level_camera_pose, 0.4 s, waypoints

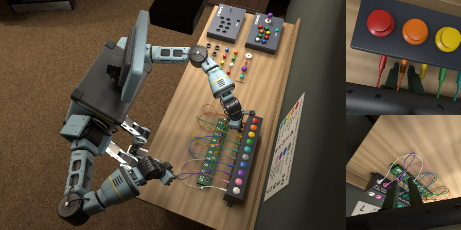R -10 1194 364, 44 89 15, -62 18 77, 20. L 358 1332 663, 36 92 -13, -37 1 -93, 20. Base. Camera 1396, -1 87 49, 100 1 0
R497799341544589515438518577020 L590833416536592487463501407020 B500500500

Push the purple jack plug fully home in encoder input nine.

R498799341544588515439517577020 L588827417535593488464501407020 B501500500
